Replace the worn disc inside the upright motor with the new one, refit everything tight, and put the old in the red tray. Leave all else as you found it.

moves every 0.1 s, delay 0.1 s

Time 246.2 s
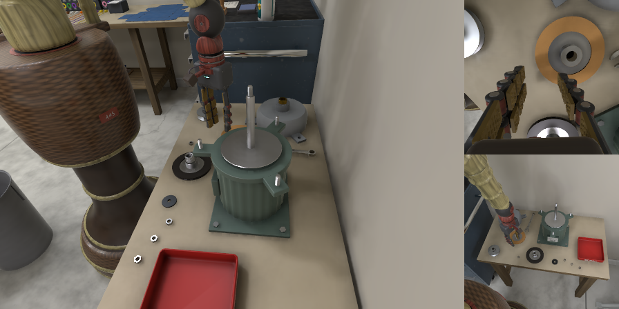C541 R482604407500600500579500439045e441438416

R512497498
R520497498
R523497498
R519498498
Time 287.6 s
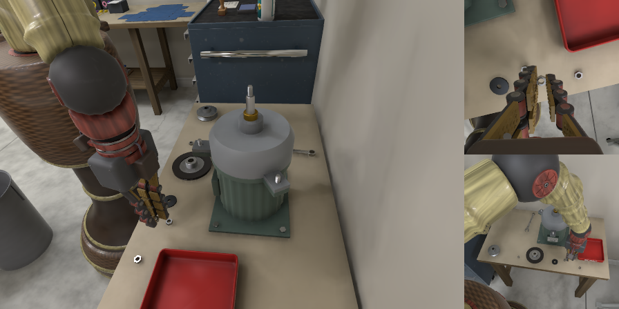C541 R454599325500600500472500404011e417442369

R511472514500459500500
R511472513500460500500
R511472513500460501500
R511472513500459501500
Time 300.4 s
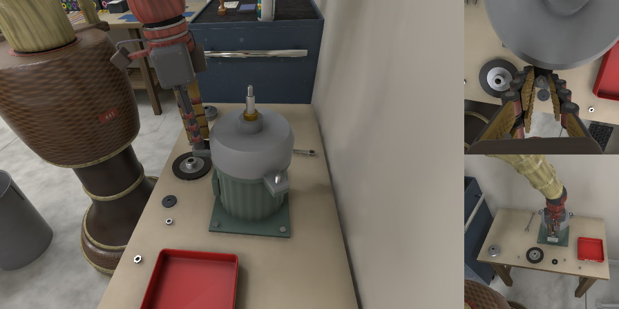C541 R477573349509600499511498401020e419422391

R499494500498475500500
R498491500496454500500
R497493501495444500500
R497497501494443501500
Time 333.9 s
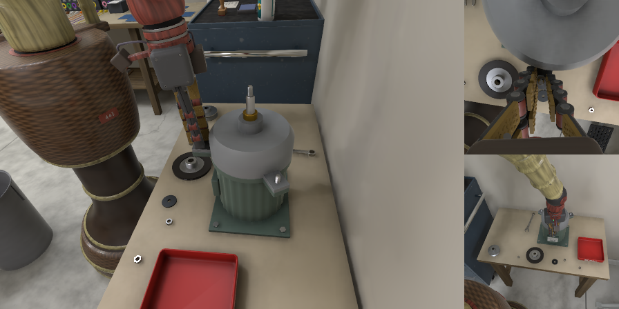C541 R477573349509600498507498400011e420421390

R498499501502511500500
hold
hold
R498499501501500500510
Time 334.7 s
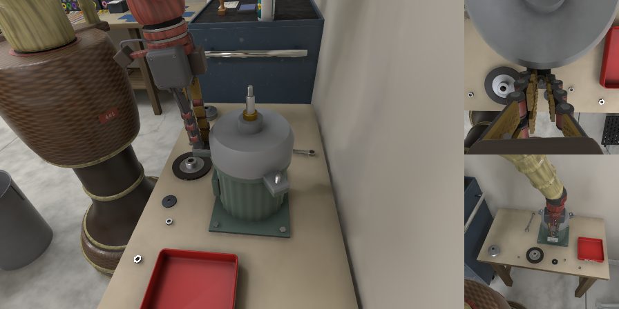C541 R477573349509600499493499400012e420421390

hold
R500498500500497500500
R500498499498481500500
R500497500496463500500
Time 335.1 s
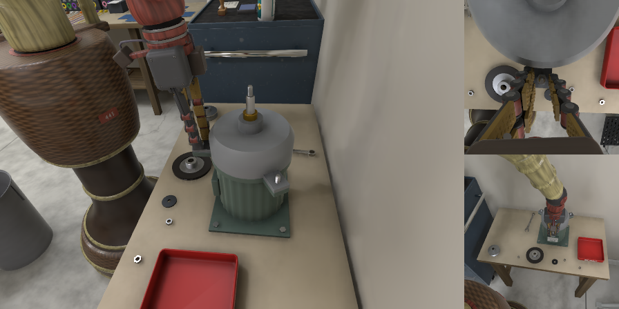C541 R477573349509600499498499400019e420421390

R499497500496453501500
R499498500496452501500
R499500500495452500500
R499500500496455500488
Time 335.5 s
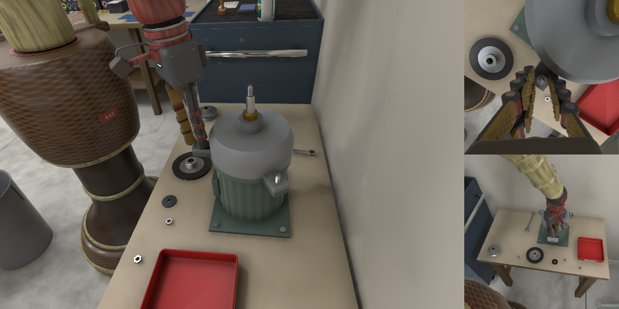C541 R477573349508600499559494420019e420421390

R499499500497471500500
R499499500499489500500
hold
hold
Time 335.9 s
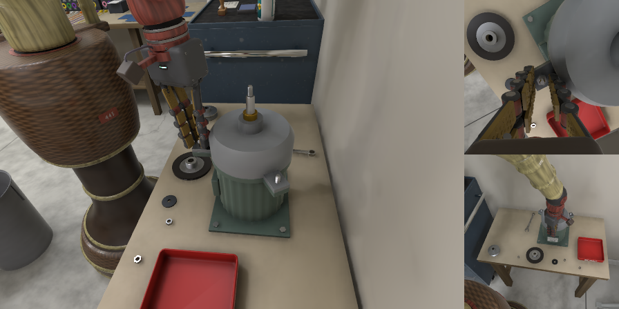C541 R477574349509600499583492445019e420421390

hold
hold
hold
hold
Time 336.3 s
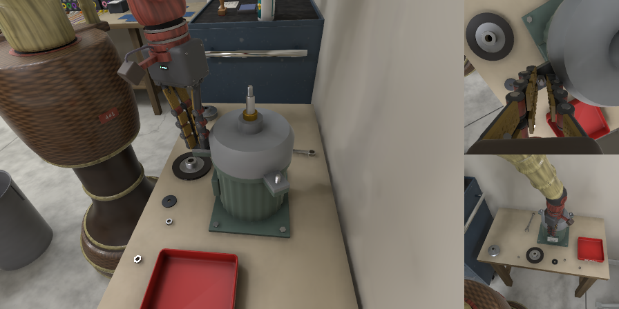C541 R477574349509600499583492445012e420421390

hold
hold
hold
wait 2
R498498501501507500500
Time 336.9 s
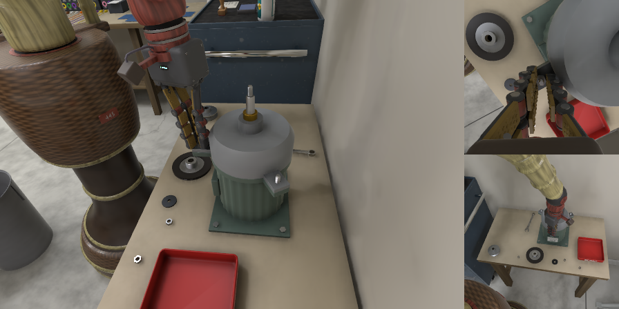C541 R477574349509600499583492445011e420421390

R498498501501514500500
R498498501502518500500
R498498501502519500500
R498498501502519500500
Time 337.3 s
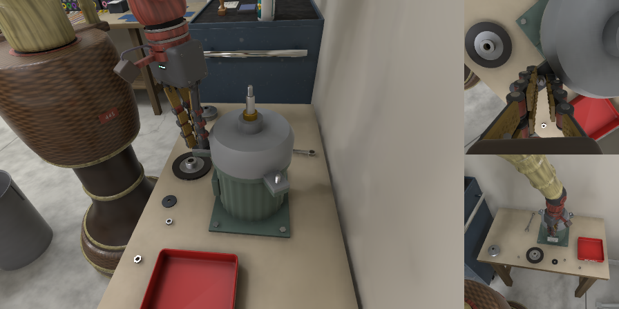C541 R477574349509600498571493430011e420421390

R498498501502518500500
R498498501503518499500
R498498501503519499500
R498498501502519500500
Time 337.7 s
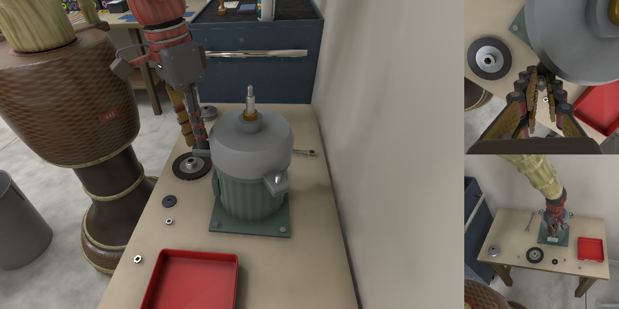C541 R477574349509600499550494414011e420421390

R498498501502519500500
R498498501503519500500
R498498501503519500500
R498498501502518500500
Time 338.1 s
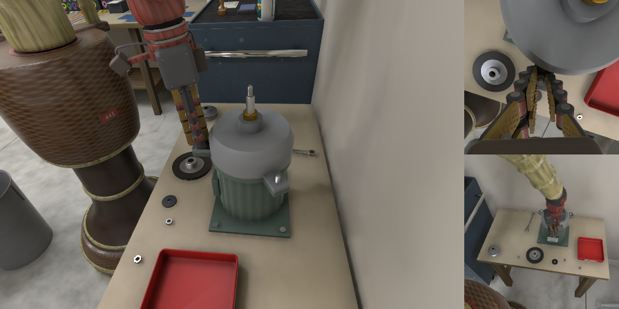C541 R477574349509600499526496404011e420421390

R498498501502518500500
R498498501502519500500
R498498501503518500500
R498498501502512500500
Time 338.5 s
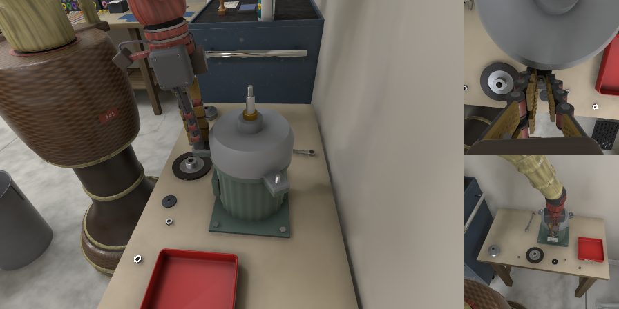C541 R477574349508600498501498400011e420421390

hold
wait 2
R498498501500501500510
R498498501500500500508
hold
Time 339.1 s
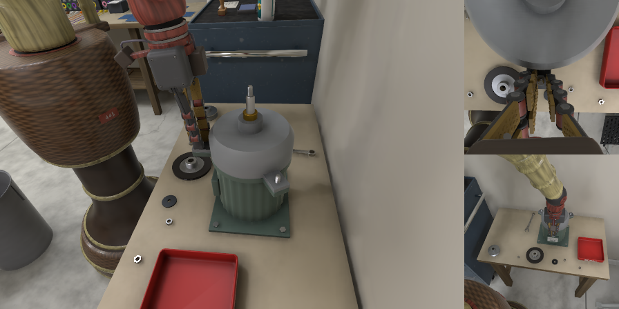C541 R477574349509600498494499400011e420421390

hold
hold
hold
hold
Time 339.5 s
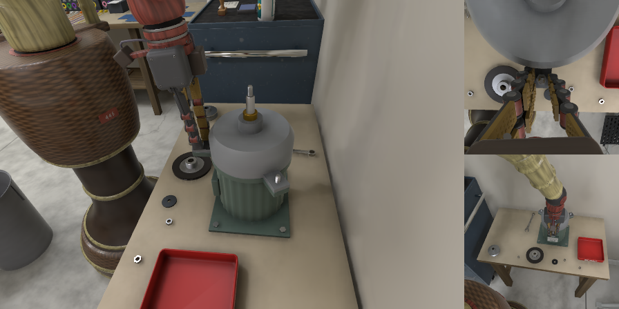C541 R477573349508600499494499400019e420421390

hold
R500499500499490500500
R499498500498472500500
R499497500497458500500
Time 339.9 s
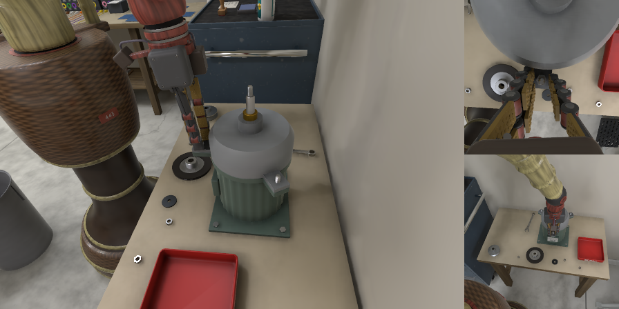C541 R477574349508600499504498400019e420421390

R499497499496453500500
R499499500495452500500
R499500501495451501500
R499499501496462501488
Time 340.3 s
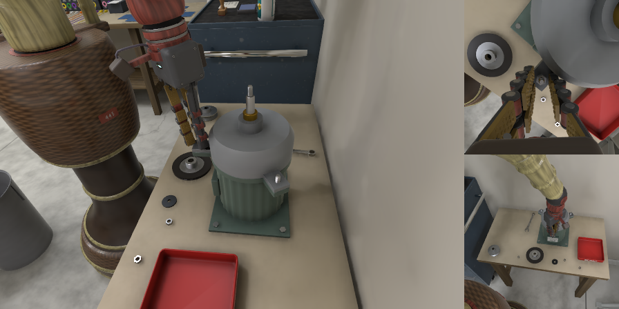C541 R477573349509600499566493425019e420421390

R499498500498481500500
hold
hold
hold
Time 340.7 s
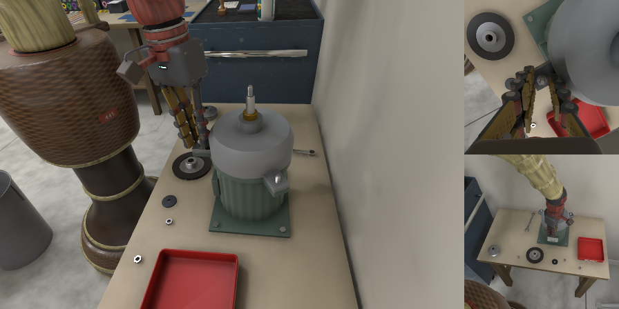C541 R477573349509600499583492445017e420422390

hold
hold
hold
hold
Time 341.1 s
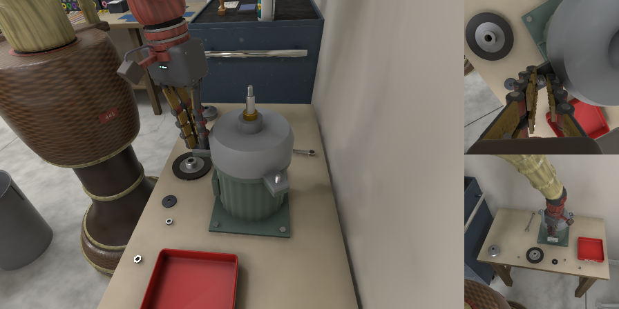C541 R477573349509600498583492444012e419421390

hold
hold
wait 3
R498499501501507500500
R498499501502514500500
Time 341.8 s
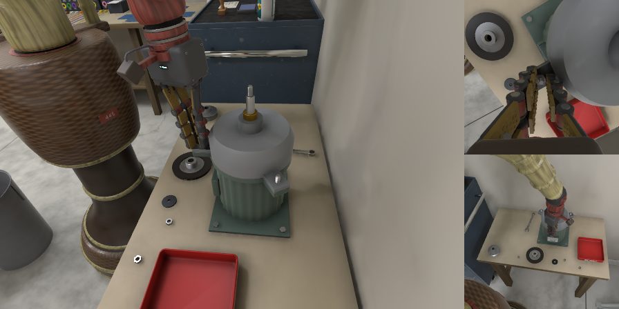C541 R477573349509600498583492445012e419421391

R498499501502518500500
R497499501502518500500
R497499501502514500500
R497499501502510500500
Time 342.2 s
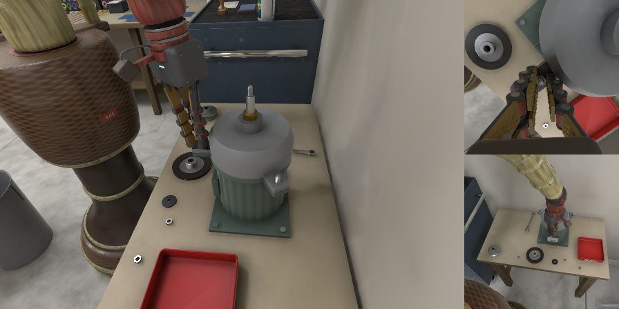C541 R477573349509600498569493428012e420421391

R497499501501508500500
R497499501501507500500
R498499501501507500500
R498499501501507501500
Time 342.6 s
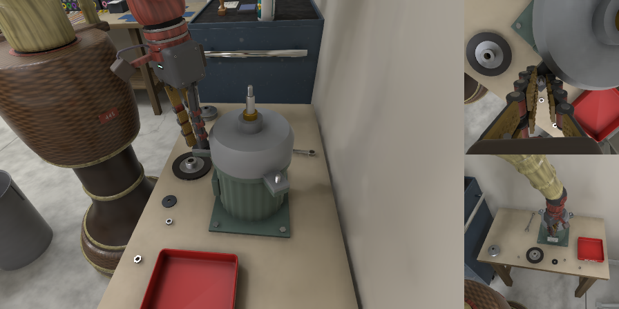C541 R477573349509600499561493421011e419421390

R498499501501507501500
R498499500501507500500
R497499500501507500500
R498499500500507500500
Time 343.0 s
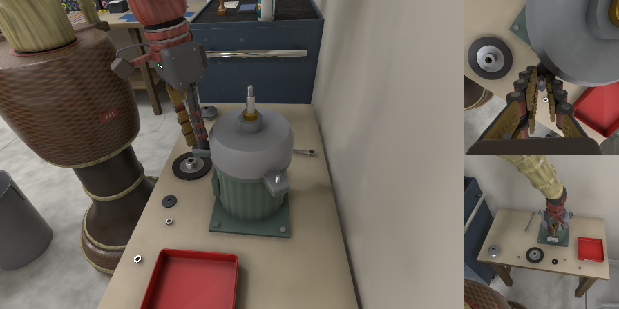C541 R477573349509600499553495416012e420422390

R498499501500507500500
R498499501501508500500
R498499500502512500500
R498499500502516500500
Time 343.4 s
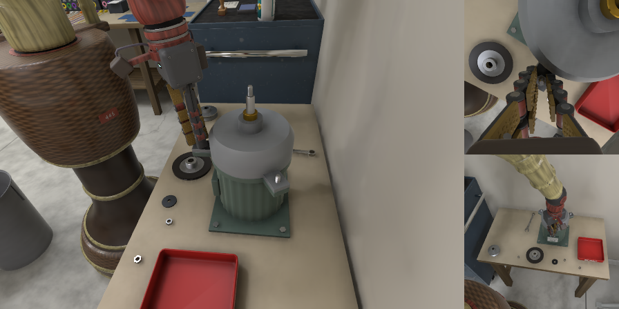C541 R477573349509600499545495411012e420421390

R498499500501518500500
R498499501501518500500
R498499501502518499500
R498499500502518499500
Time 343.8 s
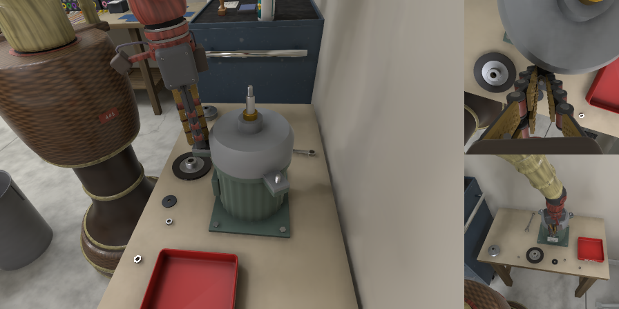C541 R477573349508600498523496403011e420421391

R499498500500499500500
hold
hold
hold
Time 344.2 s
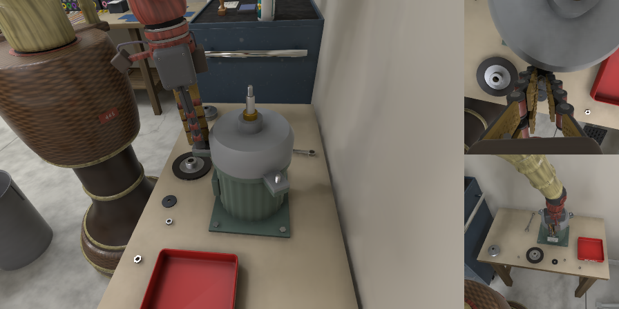C541 R477573349508600498517497402011e420421390

hold
R499498500500508499500
R499498500501514499500
R499498500501512500500
hold
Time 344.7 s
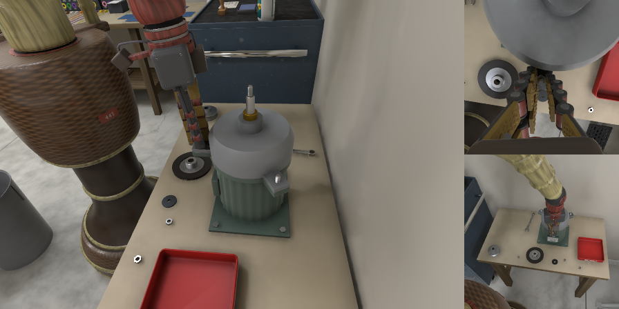C541 R477573349509600498508497400011e420421391

hold
hold
R499498500500501499510
R499498500500501499508
hold
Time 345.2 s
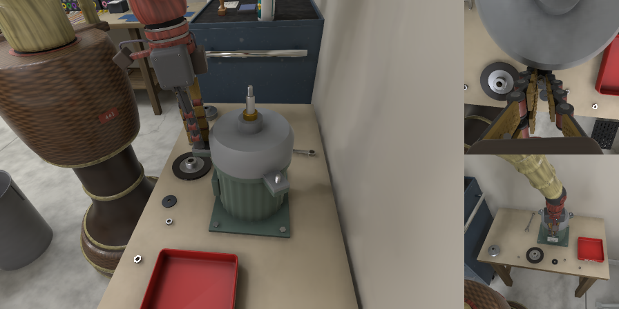C541 R477573349508600498504498400011e420421391

hold
hold
hold
hold
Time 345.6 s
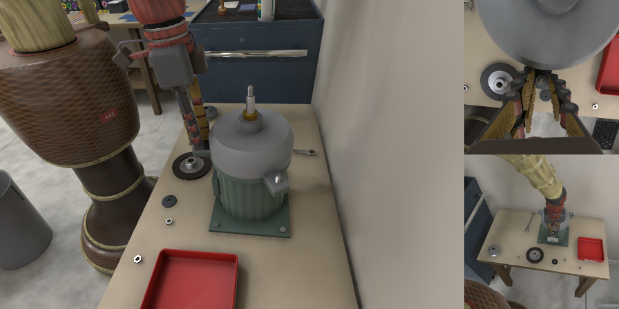C541 R477573349509600498504498400019e420421391

hold
R497491501
R496484501
R492479501
R487480500500500500503
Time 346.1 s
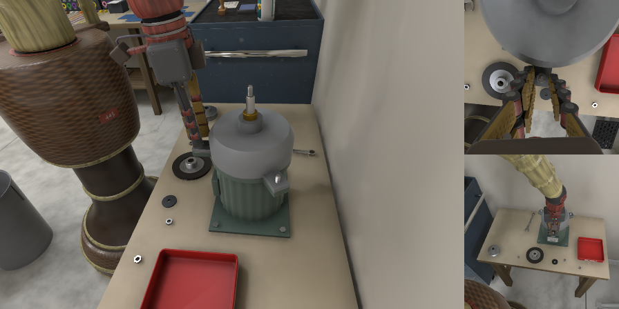C541 R477570349509600498503498400019e418419392

R486485495501501501500
R487492487501502501500
R483501475501503502500
R476508465500503502500
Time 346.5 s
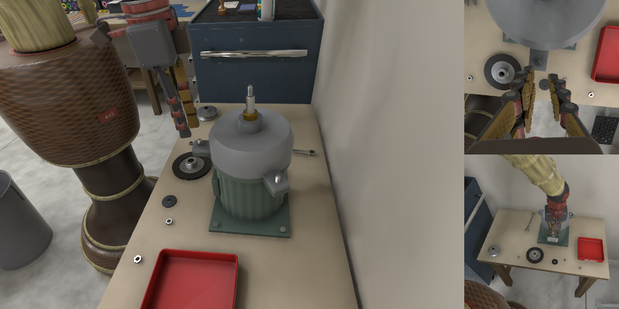C541 R472565347508600498502498400019e413416392

R470519459500504502500
R468528458500505502500
R470537460500505502500
R473542463500505502500
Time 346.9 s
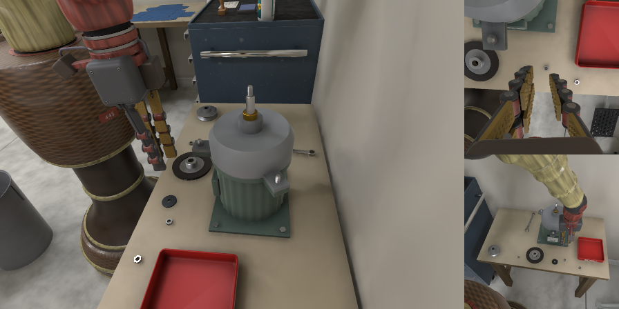C541 R461572331505600499496500400022e412422381

R474545465500505503500
R475545466500505503500
R478543471499504502500
R482539477499503501500
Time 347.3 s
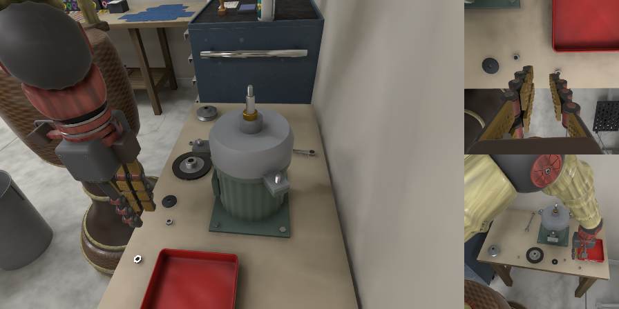C541 R450591316502600501489501401022e413436366

R490530487
R496521496
R500510501
hold
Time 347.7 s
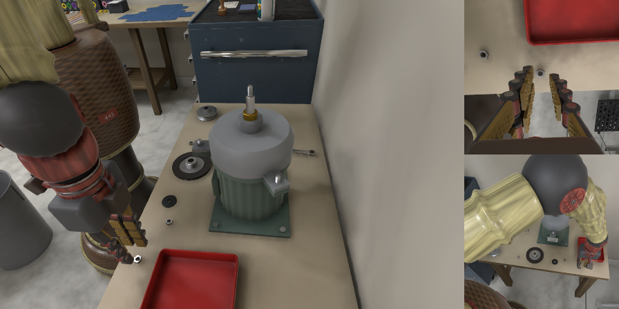C541 R445605309501600501487501401022e413447357

R500498501
hold
hold
hold
hold
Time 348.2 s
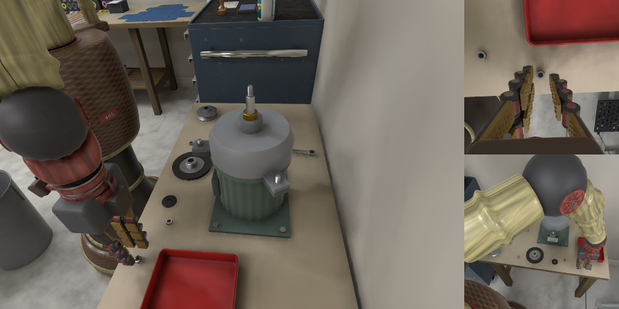C541 R445606309501600500487500401022e413448357

R501498502
hold
hold
hold
R499500501500503500500
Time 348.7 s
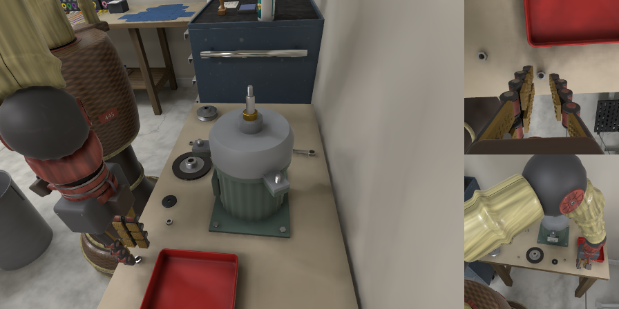C541 R445606309501600500487500401022e414448357

R499501501500505500500
R499503502500508500500
R500504502500509500500
R500507502500509501500
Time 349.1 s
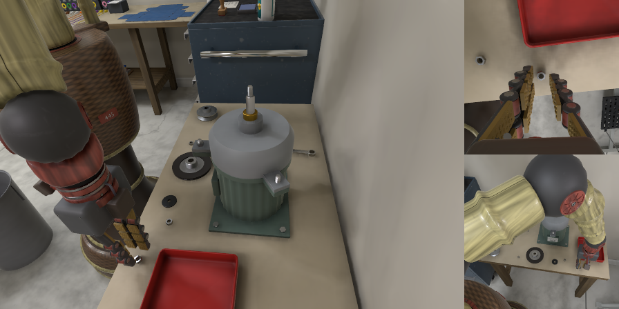C541 R445607310501600500478500402022e414448357

R499509502499507500500
R499511502499504500500
R499509502500502500500
R500504501
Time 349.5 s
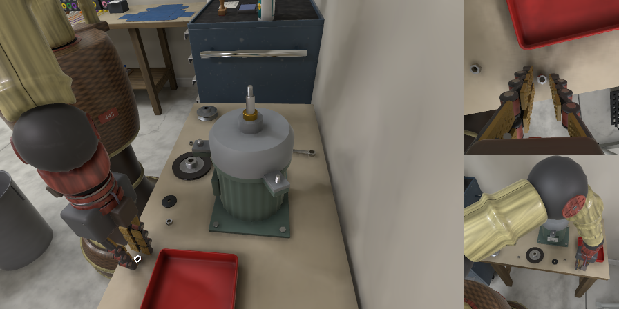C541 R445612310500600500470500405022e415452356

hold
hold
R500498501500500500487
hold
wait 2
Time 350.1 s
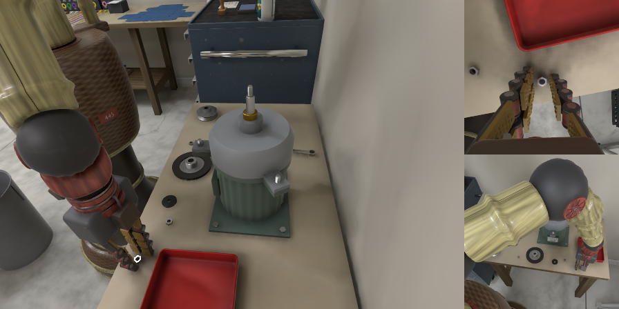C541 R445613310500600500470500405022e415453355

hold
hold
hold
hold
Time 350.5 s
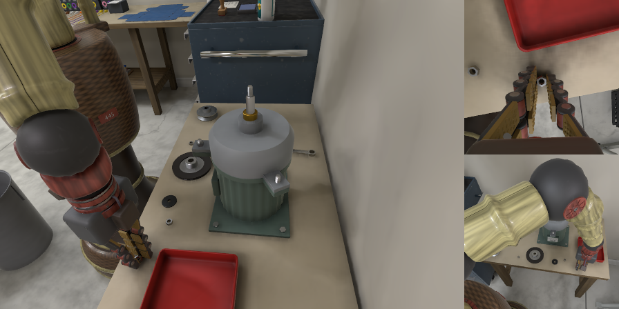C541 R445613310500600500470500405013e415453355

R499498501500500500496
hold
hold
hold
hold
